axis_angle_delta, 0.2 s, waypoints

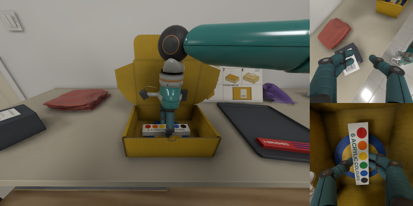R 458 -39 830, 0 1 -100, 100 0 0, 31, tips 0 -26 145, 12 23 147, -12 23 146. L 361 435 999, 50 -41 -77, -80 -55 -23, 36, tips 0 27 146, 12 -26 146, -12 -25 146. Base. Head 0 28. Camera 199 0 1059, 88 0 -47, 0 -100 0

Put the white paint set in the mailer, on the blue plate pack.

right position: 0.0 0.0 0.0; gripper: 1.6; thumb: 0.0 0.7 -0.2; index: 0.0 -0.6 -0.2; middle: 0.0 -0.4 -0.1
left position: 0.0 0.0 0.0; gripper: 3.6; thumb: 0.0 0.0 -0.1; index: 0.0 0.0 0.0; middle: 0.0 0.0 0.0
